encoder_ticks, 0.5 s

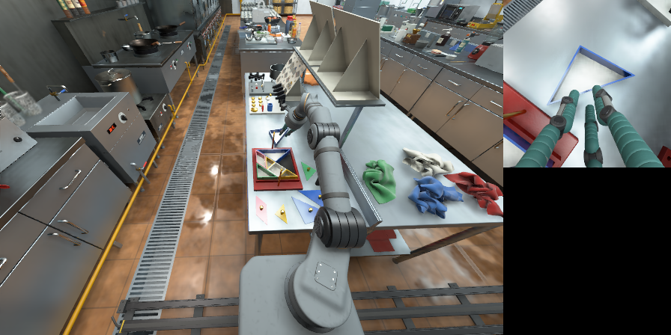R joints 30 -27 63 36 -4 64 72, 839 -52 893, 46 16 -87, 89 -16 43, 28. Torso joints 679. Base. Camera 19 166 1510, 66 -2 -75, -3 -100 0
2389,1736,2769,2454,2001,2773,2868,28,679,0,0,2048

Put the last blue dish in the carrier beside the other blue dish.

2393,1725,2796,2453,2011,2723,2883,28,679,0,0,2048
